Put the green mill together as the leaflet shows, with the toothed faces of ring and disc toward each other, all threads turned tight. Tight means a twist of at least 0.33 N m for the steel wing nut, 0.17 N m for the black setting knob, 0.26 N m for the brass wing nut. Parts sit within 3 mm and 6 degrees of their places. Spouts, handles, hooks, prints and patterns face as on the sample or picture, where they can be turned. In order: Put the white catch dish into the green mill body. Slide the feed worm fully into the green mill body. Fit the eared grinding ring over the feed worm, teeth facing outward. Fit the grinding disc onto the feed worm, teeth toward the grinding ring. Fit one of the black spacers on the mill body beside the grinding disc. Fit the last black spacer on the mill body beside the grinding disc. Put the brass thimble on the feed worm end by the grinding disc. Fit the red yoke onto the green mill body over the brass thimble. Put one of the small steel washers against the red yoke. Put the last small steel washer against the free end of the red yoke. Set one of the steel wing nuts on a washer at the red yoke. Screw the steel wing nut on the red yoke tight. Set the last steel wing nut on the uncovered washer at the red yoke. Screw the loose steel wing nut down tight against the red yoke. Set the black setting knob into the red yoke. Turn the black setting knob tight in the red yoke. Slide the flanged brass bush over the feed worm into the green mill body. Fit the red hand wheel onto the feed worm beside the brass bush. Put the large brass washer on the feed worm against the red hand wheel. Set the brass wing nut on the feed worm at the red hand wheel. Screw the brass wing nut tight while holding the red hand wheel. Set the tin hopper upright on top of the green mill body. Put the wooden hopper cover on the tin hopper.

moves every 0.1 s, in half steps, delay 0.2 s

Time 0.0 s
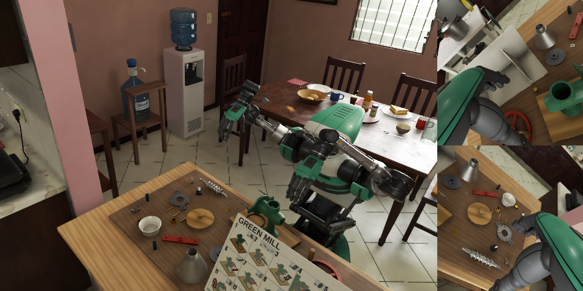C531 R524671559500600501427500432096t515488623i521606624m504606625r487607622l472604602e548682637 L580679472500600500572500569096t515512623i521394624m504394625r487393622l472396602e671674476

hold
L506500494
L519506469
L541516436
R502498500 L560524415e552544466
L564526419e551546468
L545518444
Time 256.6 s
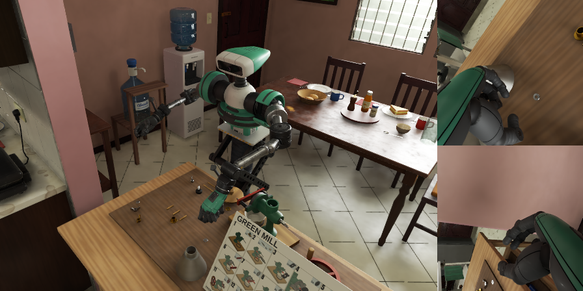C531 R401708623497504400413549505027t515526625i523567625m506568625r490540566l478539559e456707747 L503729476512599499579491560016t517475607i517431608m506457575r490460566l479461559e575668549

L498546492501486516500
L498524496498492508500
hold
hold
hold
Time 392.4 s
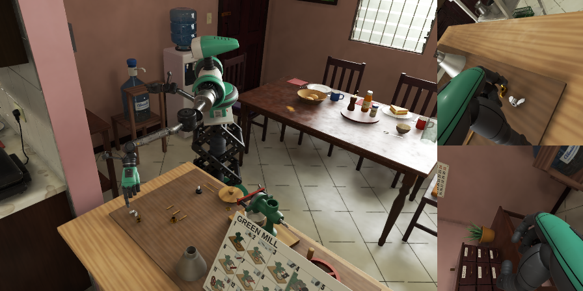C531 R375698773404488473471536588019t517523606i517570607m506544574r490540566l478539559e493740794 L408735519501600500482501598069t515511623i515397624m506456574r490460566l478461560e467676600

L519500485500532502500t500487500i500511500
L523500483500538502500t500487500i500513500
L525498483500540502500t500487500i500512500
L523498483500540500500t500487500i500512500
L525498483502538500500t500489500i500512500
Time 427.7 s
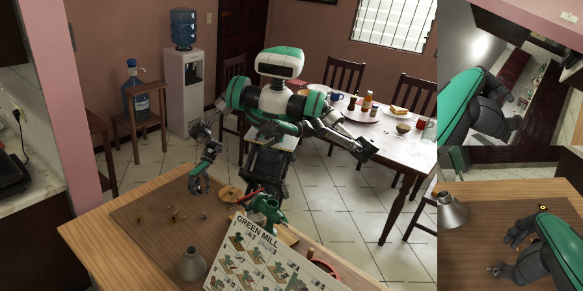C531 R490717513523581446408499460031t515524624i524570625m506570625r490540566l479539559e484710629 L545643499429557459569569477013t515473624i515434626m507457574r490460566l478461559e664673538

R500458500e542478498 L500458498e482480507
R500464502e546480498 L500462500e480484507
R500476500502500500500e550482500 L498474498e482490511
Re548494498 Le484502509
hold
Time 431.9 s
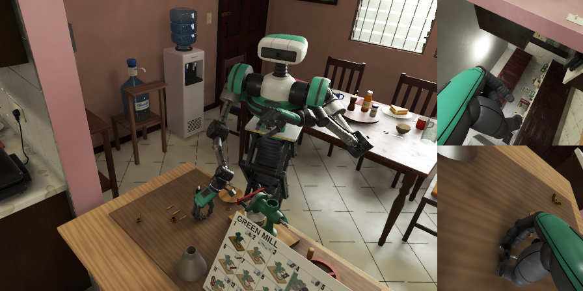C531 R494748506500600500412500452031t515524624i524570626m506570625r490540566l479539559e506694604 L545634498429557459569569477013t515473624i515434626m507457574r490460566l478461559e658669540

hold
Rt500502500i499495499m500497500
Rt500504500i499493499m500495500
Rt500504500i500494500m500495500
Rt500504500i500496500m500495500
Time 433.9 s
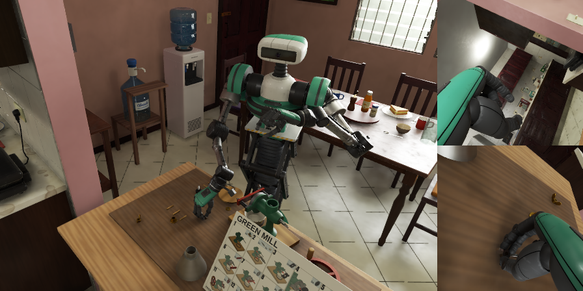C531 R494747506500600500412500452008t515534624i524556625m507558625r490540561l479540555e506694604 L545634498429557459569569477013t515473624i515434626m507457574r490460566l478461559e658669540

R500482500r500501498l500501498
R500478500
R500478500
R500472500r500501499l500501499
R500466500
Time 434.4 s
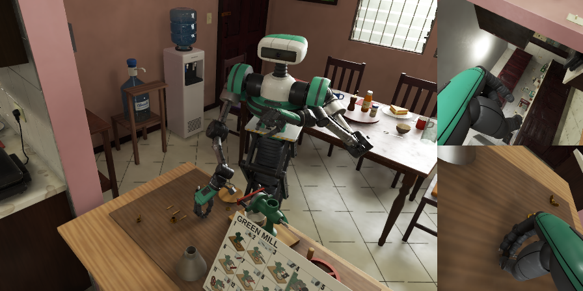C531 R494744506500600500412500452008t515533624i524556625m507557625r490541558l479541552e505694604 L545634498429557459569569477013t515473624i515434626m507457574r490460566l478461559e658669540

R500460500
R500462500r499501499
R500474500
hold
hold
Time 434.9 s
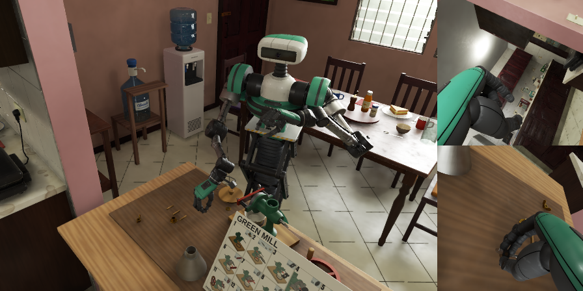C531 R493735506500600500412500452008t515533624i524556625m507557625r490542556l478542551e504693604 L545634498429557459569569477013t515473624i515434626m507457574r490460566l478461559e658669540

hold
hold
R504496502496500494500
R510492506489502486500e487510519
R514490507481504481500e483516531
R516488507477504477500e480518537
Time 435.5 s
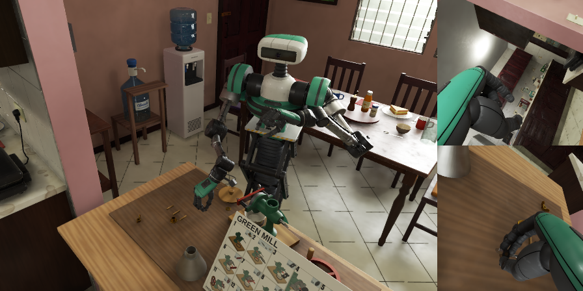C531 R494735506503600498412501452008t515533624i524556625m507557625r490542556l478542551e503694605 L545634498429557459569569477013t515473624i515434626m507457574r490460566l478461559e658669540

R518486509475504473500e484520541
R518488509475504473500
R518488507475504473500
R520488507475504473500
R520488507475502473500
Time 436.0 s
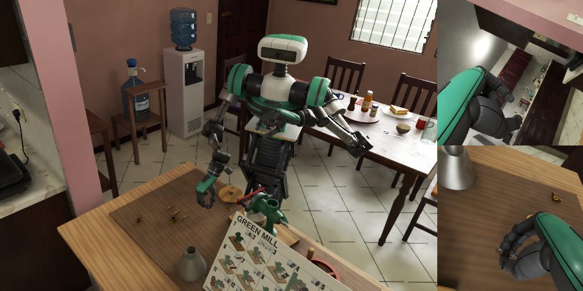C531 R500731507524594477412511454008t515533624i524556625m507557625r490542556l478542551e500699616 L545634498429557459569569477013t515473624i515434626m507457574r490460566l478461559e658669540

R520488507475502473500t503512496r500501499
R520490507477504473500
R520490509477504471500
R520490507475504471500
R520490507475504473500
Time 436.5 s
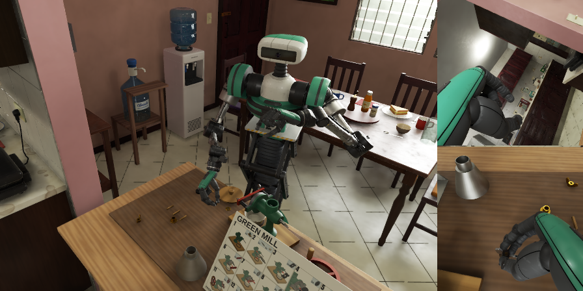C531 R506728508544579457415522453008t516534624i524556625m507557625r490543556l478542551e502705626 L545634498429557459569569477013t515473624i515434626m507457574r490460566l478461559e658669540

R520490507475504473500e512516539
R522490507475504473500e512516539
R520490507475504473500
R522490505475504473500
R522490505475504473500
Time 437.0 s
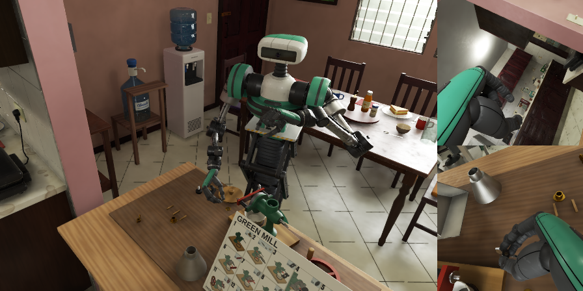C531 R512724509560551439420532449008t516534624i524556625m507557625r490543556l478542551e505710636 L545634498429557459569569477013t515473624i515434626m507457574r490460566l478461559e658669540

R524492505475504473500
R524492507475504473500
R524492505475504473500
R522492505475504473500
R522492505477504473500
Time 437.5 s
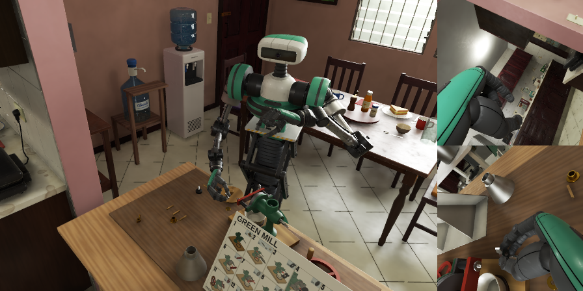C531 R518720510567520428427539443008t516534624i524556625m507557625r490543556l478542551e512713644 L545634498429557459569569477013t515473624i515434626m507457574r490460566l478461559e658669540

R518494505479502477500
R514494503483502483500
R508498502492502490500
hold
hold
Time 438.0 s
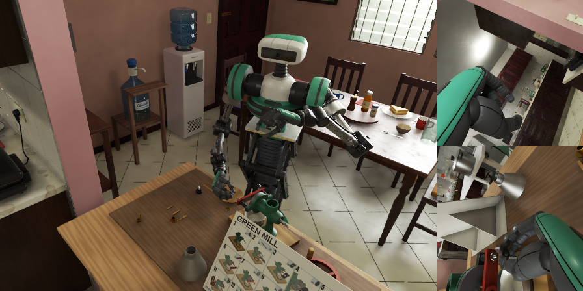C531 R522718511566497425433542439008t516534624i524556625m507557625r490543556l478542551e513713648 L545634498429557459569569477013t515473624i515434626m507457574r490460566l478461559e658669540

hold
R506500490
R511502479502500502500t501512497m499494498e505500480
R509502484e503500484
R504500494e502500494
Re502500500
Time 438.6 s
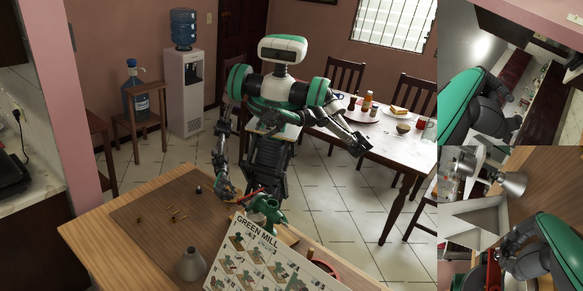C531 R524718508566498425433542439008t516534624i524556625m506557625r490543556l478542551e514713645 L545634498429557459569569477013t515473624i515434626m507457574r490460566l478461559e658669540

hold
R500500500
R504500494
R508498490500498500500
R509498488
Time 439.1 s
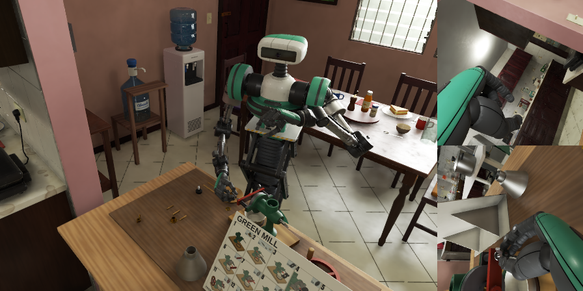C531 R524718508566498425433542439008t516534625i524556625m506557626r490543556l478542551e515713644 L545634499429557459569569477013t515473624i515434626m507457574r490460566l478461559e658669540

R508500490
hold
hold
hold
R504498496
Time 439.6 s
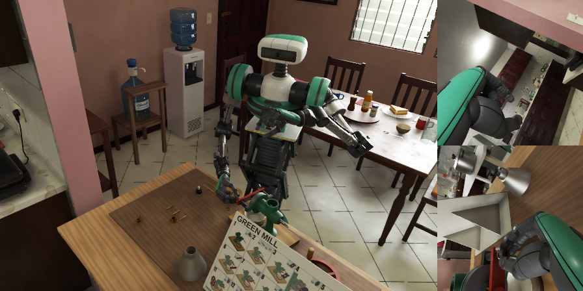C531 R526718506567498426433542439008t516534625i524556625m506557626r490543556l478542551e515713642 L545634498429557459569569477013t515473624i515434626m507457574r490460566l478461559e658669540

R506498492
R508498490
R506500492
hold
hold
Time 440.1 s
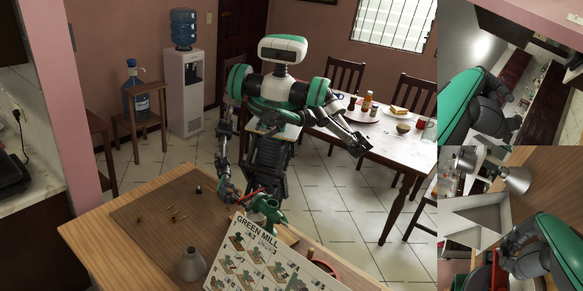C531 R527718504567498426433542439008t516533625i524556625m506557625r490543556l478542551e516713641 L545634498429557459569569477013t515473624i515434626m507457574r490460566l478461559e658669540

Rt501512496i499496499
hold
R502500498502500496500e492498498
R502500498517500481500e482496495
R502498500534498462500e471492485
R502498500548498446500e459486476
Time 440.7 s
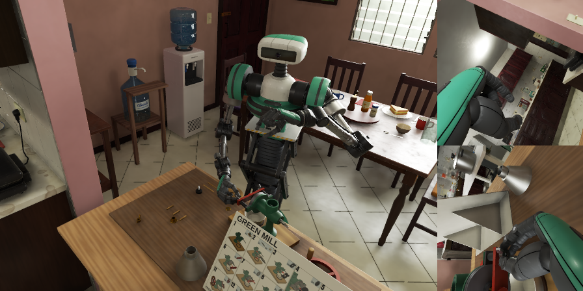C531 R527718504567498426437552442008t515534624i524555625m506557626r490543556l478542551e515713640 L545634499429557459569569477013t515473624i515434626m507457574r490460566l478461559e658669540

R502500500555500439500e458482466
R502498500555500441500
R502498500546498450500
R502498500527498471500
R502498500510498490500
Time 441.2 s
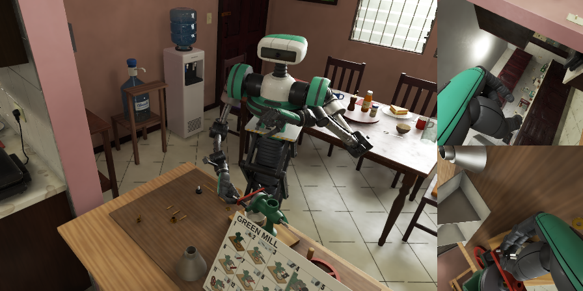C531 R527718504566498425471591471008t514534624i524555625m506558626r490543556l478542551e508710632 L545634498429557459569569477013t515473624i515434626m507457574r490460566l478461559e658669540

R502498500502498498500
hold
hold
R500498502t504511497m500492496
R498498504
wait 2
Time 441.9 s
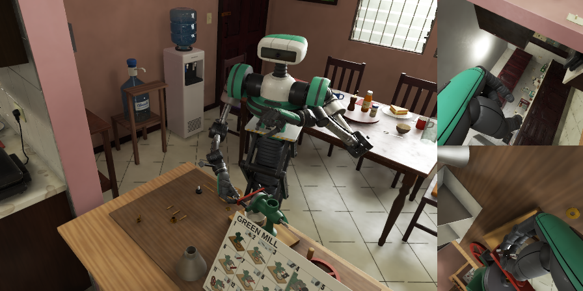C531 R527718504567498426476594475008t515535624i524556625m507558626r490543556l478542551e507709631 L545634498429557459569569477013t515473624i515434626m507457574r490460566l478461559e658669540

hold
Rt502508498i499496499m499494497
Rt501503499i499499499m500498499
Rt500499500i500501500m500501500
Rt500499500i500501500m500501500
R500500504t500498500i500502500m500501500
Rt500497500i500502500m500502500
R500500502t500494500i500507500m500506499r500499501l500499501
Rt500489500i499513499m500511499r500497503l500499504
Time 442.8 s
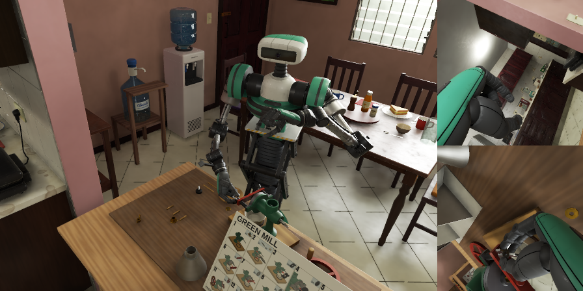C531 R527718505567498426476594475014t515532624i525560626m507561626r490543556l478542551e507709632 L545634498429557459569569477013t515473624i515434626m507457574r490460566l478461559e658669540

Rt500485500i499516500m500514499r500498506l500499503
Ri499512500m500511500r500499504l501499505
Rt500494500r500500503l501499504
Rm499502500r500500502l501499504
Rr500500502
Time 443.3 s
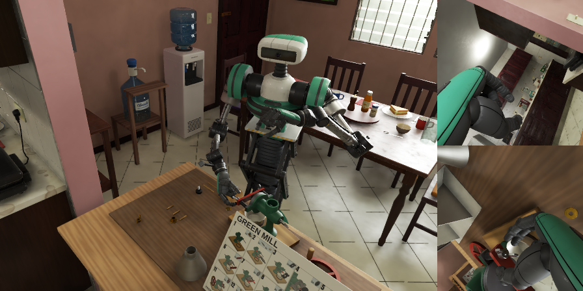C531 R527718505567498426476594475045t515517624i523576626m507577626r490540561l478540557e507709632 L545634498429557459569569477013t515473624i515434626m507457574r490460566l478461559e658669540

Rr500500502
Rr500500502l500500501
Rr500500502
Rr500500502
hold
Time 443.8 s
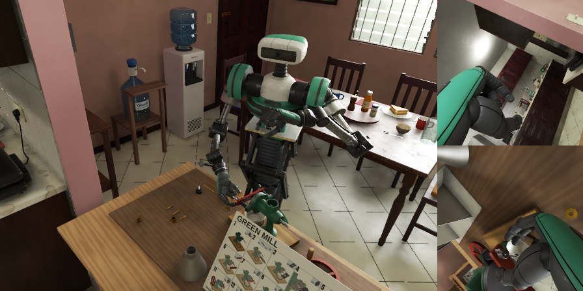C531 R527718505567498426476594475046t515516624i523577626m506577626r490540565l478539559e507709632 L545634498429557459569569477013t515473624i515434626m507457574r490460566l478461559e658669540

hold
hold
hold
hold
hold
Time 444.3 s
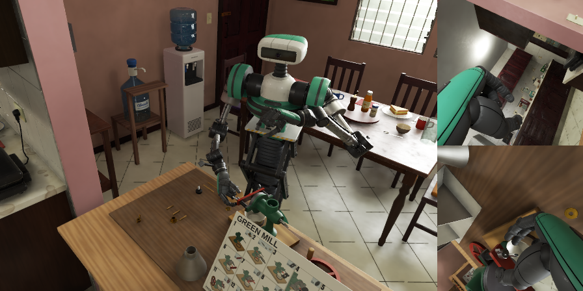C531 R527718505567498426476594475046t515516624i523577626m506577626r490540566l478539560e507709632 L545634498429557459569569477013t515473624i515434626m507457574r490460566l478461559e658669540

R492500510
R483502521500502500500
R477520519504508502500
R476542509506514506500
R482556493508516508500
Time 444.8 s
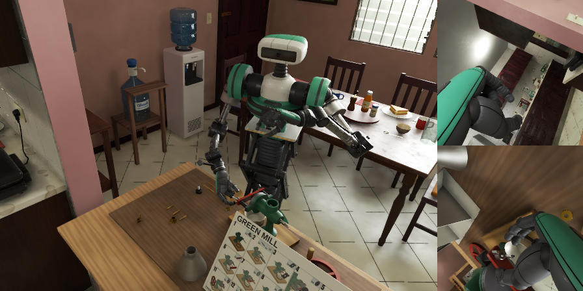C531 R524720508565499424475594477046t515516624i523577626m506577626r490540566l478539560e506710635 L545634498429557459569569477013t515473624i515434626m507457574r490460566l478461559e658669540

R491556480508516508500
R503536474506512504500e505496478
R513514473e489490478
R513500487e487492487
R512500501
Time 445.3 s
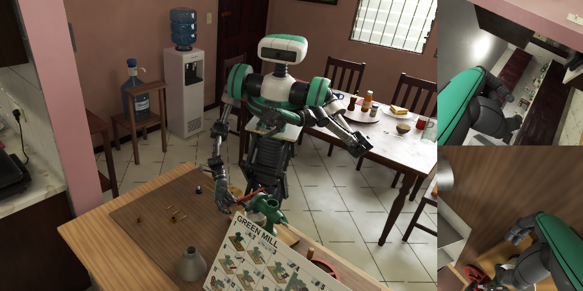C531 R523730502557505418469594485046t515516624i523577626m506577626r490540566l478539560e508710632 L545634498429557459569569477013t515473624i515434626m507457574r490460566l478461559e658669540

R514498509502500498500
R517496511
R517494511502500498500
R515492511502500498500
R514488509502500498500
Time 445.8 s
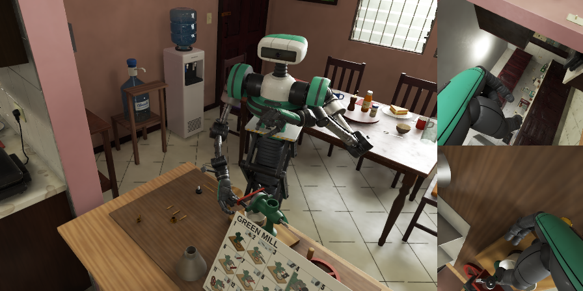C531 R526730505557506418470594486044t516518624i523577626m506577626r490540566l478539560e509710633 L545634498429557459569569477013t515473624i515434626m507457574r490460566l478461559e658669540

R514484509502500498500t498497500
R512480507
R508478504500500498500t498496500
R502478500502500498500
R498478498502500498500t499495500
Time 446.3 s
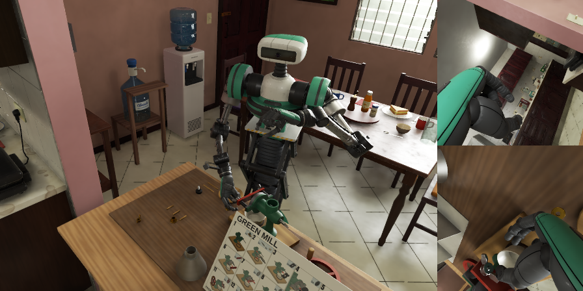C531 R529726507557506418472595488044t514518624i523577626m506577626r490540566l478539560e510711634 L545634498429557459569569477013t515473624i515434626m507457574r490460566l478461559e658669540

R496480496502500498500
R494482494502500498500
R490484492502500498500t501497501
R488488491502500498500
R486492491502500496500t503499501
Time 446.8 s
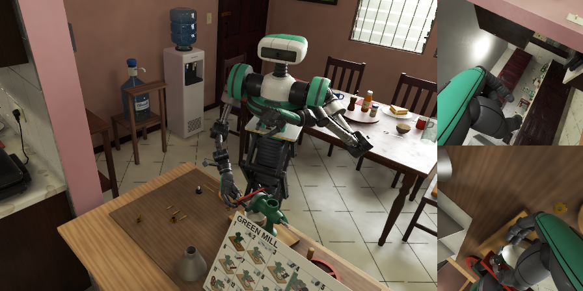C531 R527721505557506418474596489048t513514624i523577626m506577626r490540566l478539560e509710632 L545634498429557459569569477013t515473624i515434626m507457574r490460566l478461559e658669540

R483494489t503500500
R481498489502500498500
R483504489502500498500t504500500
R486508491502500498500t504501500
R488510491502500496500
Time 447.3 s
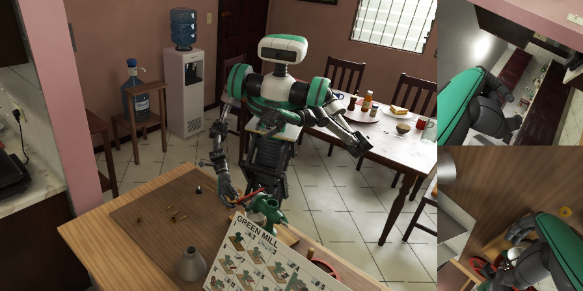C531 R524721503557506418476597490048t513514625i523577626m506577626r490540566l478539560e507708629 L545634498429557459569569477013t515473624i515434626m507457574r490460566l478461559e658669540

R488516493t503502500
R490518494502500498500t503503500
R494520496502500498500
R498520498502500498500t502504499
R502520502504500496500t502505499
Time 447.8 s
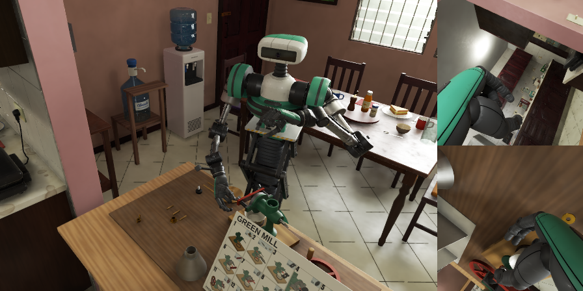C531 R521725501557506418478597492049t516514625i523577626m506577626r490540566l478539560e507708627 L545634499429557459569569477013t515473624i515434626m507457574r490460566l478461559e658669540

R506520504t501505499e496500504
R508518506e492500506
R510516510502500498500t499504500e492500508
R513512511t498504500e498502510
R517508511502500498500e502504510
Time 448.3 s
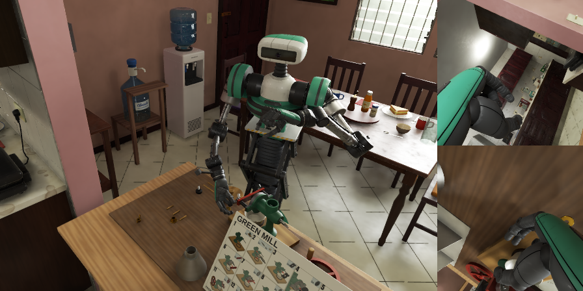C531 R523730502557506418481598494046t518516624i523577626m506577626r490540566l478539560e506708628 L545634498429557459569569477013t515473624i515434626m507457574r490460566l478461559e658669540

R519506511502500498500t497504500
R519502513502500498500
R519496513502500498500t496502500
R517492511502500498500t496500500
R516488509502500498500t496498500
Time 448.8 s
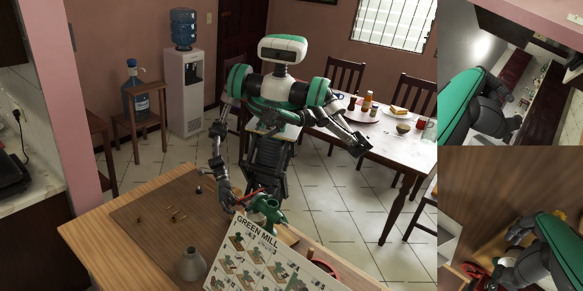C531 R527730505557507418483598496042t517521624i523577626m506577626r490540566l478539560e507709631 L545634498429557459569569477013t515473624i515434626m507457574r490460566l478461559e658669540

R514484509502500498500t496497500
R512482507t496496500
R508480504500500498500t497495500
R504486502t498494500
hold
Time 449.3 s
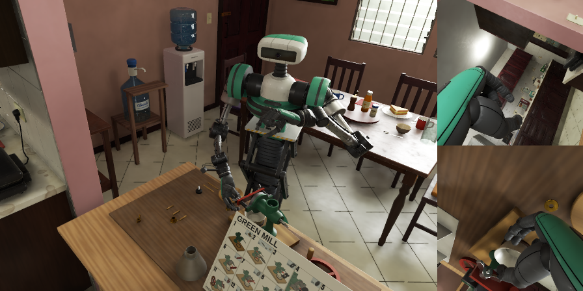C531 R530727507558507418485599497042t513520624i523577626m506577626r490540566l478539560e508710632 L545634498429557459569569477013t515473624i515434626m507457574r490460566l478461559e658669540

Rt500495500
hold
Rt501496500
Rt502496500
hold
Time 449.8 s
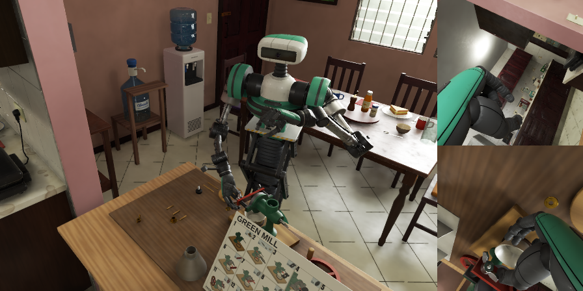C531 R530726507558506418485599497046t513516624i523577626m506577626r490540566l478539560e508710632 L545634498429557459569569477013t515473624i515434626m507457574r490460566l478461559e658669540

hold
R500492500t502498501
R500484500502500498500t502499501
R496480498
R494480496502500498500
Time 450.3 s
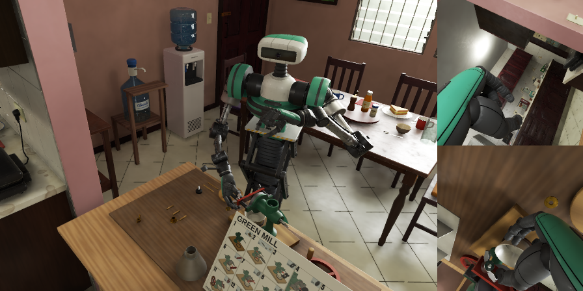C531 R530725507558506418485599497047t515515625i523577626m506577626r490540566l478539560e508709632 L545634498429557459569569477013t515473624i515434626m507457574r490460566l478461559e658669540

R492482494502500498500t501499500
R490484490502500496500
R488490491
R485492489502500498500t502499500
R483496489502500498500
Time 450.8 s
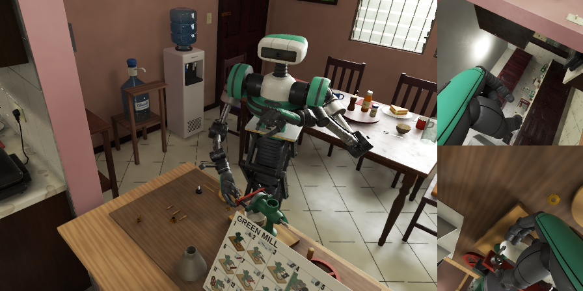C531 R528721505558506419488599499046t514516625i523577626m506577626r490540566l478539560e507708629 L545634498429557459569569477013t515473624i515434626m507457574r490460566l478461559e658669540

R483500489502500496500
R484506491
R486508491502500498500
R488512491502500498500
R490514492502500498500t503501500
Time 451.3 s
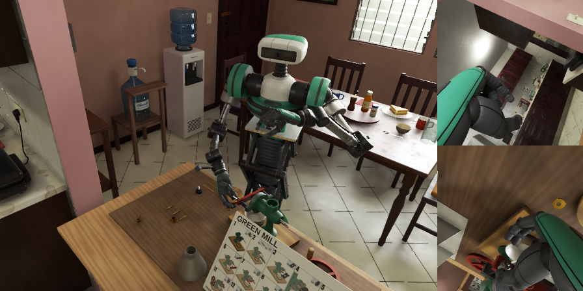C531 R524722502558506419490600500048t514514625i523577626m506577626r490540566l478539560e506707626 L545634499429557459569569477013t515473624i515434626m507457574r490460566l478461559e658669540

R492518494502500498500
R494520498504500496500t503503499
R498522500
R502520502t502504499
R506520506502500498500t501504500e496500506
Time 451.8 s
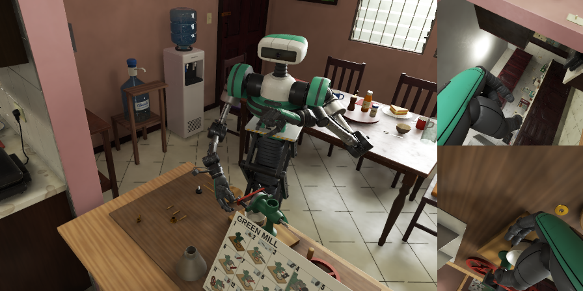C531 R522727501558506419492600502048t516514624i523577626m506577626r490540566l478539560e506706625 L545634498429557459569569477013t515473624i515434626m507457574r490460566l478461559e658669540

R508518508t501505500e490500508
R510514510502500498500t500505500e492502508
R515512511504500496500t500505500e500504510
R517508511t499505500
R519504511502500498500t498504500
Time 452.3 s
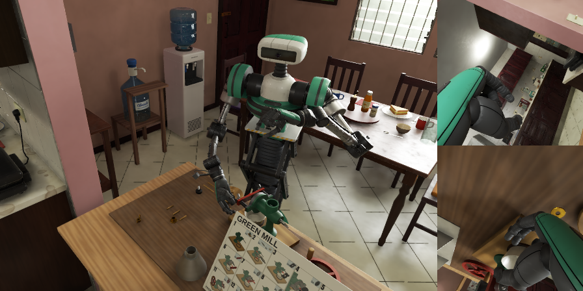C531 R525730503558506419495600504046t518516624i523577626m506577626r490540566l478539560e505707626 L545634498429557459569569477013t515473624i515434626m507457574r490460566l478461559e658669540

R519500513502500498500
R519496513t497502500
R519490511500500498500t496501500
R516488509502500498500t495500500
R514484507502500498500t495499500
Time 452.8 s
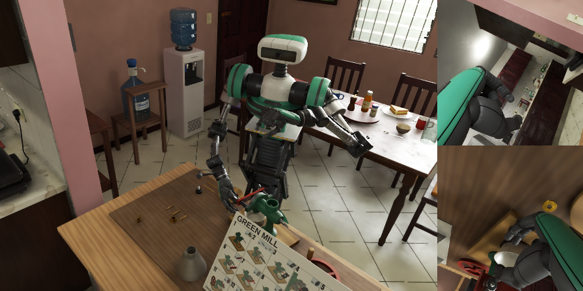C531 R529730506558506419497600506042t517520624i523577626m506577626r490540566l478539560e506708629 L545634498429557459569569477013t515473624i515434626m507457574r490460566l478461559e658669540

R510480506502500498500t496497500
R506478504t496496500
R502478502500500498500t497495500
R500478498500500498500t498494500
R496478496502500498500t500494500
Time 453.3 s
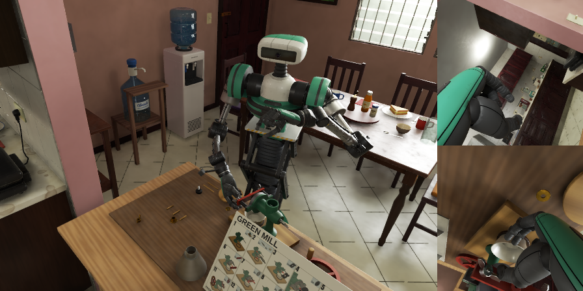C531 R531725508558506419499600507043t513520624i523577626m506577626r490540566l478539560e506708630 L545634498429557459569569477013t515473624i515434626m507457574r490460566l478461559e658669540

R492480494502500498500
R490484492502500498500t502496500
R488488491502500498500
R485490489502500496500t503497500
R483494489502500496500
